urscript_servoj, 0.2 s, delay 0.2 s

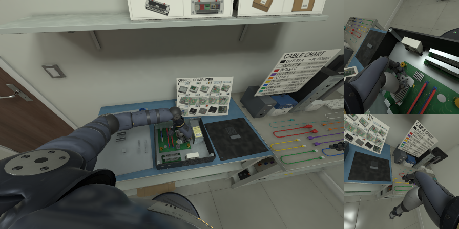R joints 83 101 -73 129 -101 64 -149, 410 -409 374, 0 0 -100, 100 0 0, 96, tips 15 -12 123, 21 106 124, 4 106 125, -13 107 122, -28 104 102. L joints 47 33 -71 88 70 -64 -40, 477 101 64, -1 23 -97, -5 97 23, 12, tips 15 -33 124, 24 -61 125, 6 -60 124, -10 -40 60, -21 -40 55. Torso joints 819. Base. Camera 122 29 726, 60 24 -76, 37 -93 0
servoj([1.4412, 1.7688, -1.2731, 2.2497, -1.7645, 1.1221, -2.5939]) # right
rq_move(0) # right
set_thumb([0.015, -0.012, 0.123]) # right
set_index([0.021, 0.106, 0.124]) # right
set_middle([0.004, 0.106, 0.125]) # right
set_ring([-0.013, 0.107, 0.122]) # right
set_little([-0.028, 0.104, 0.102]) # right
servoj([0.8192, 0.5723, -1.2312, 1.5388, 1.2230, -1.1132, -0.6984]) # left
rq_move(223) # left
set_thumb([0.015, -0.033, 0.124]) # left
set_index([0.024, -0.061, 0.125]) # left
set_middle([0.006, -0.060, 0.124]) # left
set_ring([-0.010, -0.040, 0.060]) # left
set_little([-0.021, -0.040, 0.055]) # left
set_torso([0.819])
set_base([0.000, 0.000, 0.0000])

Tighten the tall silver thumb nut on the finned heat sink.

servoj([1.4417, 1.7713, -1.2730, 2.2515, -1.7637, 1.1215, -2.5943]) # right
servoj([0.9461, 0.4366, -1.3350, 1.3300, 1.4590, -1.4167, -1.6699]) # left
rq_move(255) # left
set_thumb([0.018, -0.057, 0.115]) # left
set_index([0.021, -0.048, 0.121]) # left
set_middle([0.006, -0.051, 0.121]) # left
set_ring([-0.010, -0.041, 0.057]) # left
set_little([-0.021, -0.041, 0.051]) # left
set_base([0.000, 0.000, -0.0004])
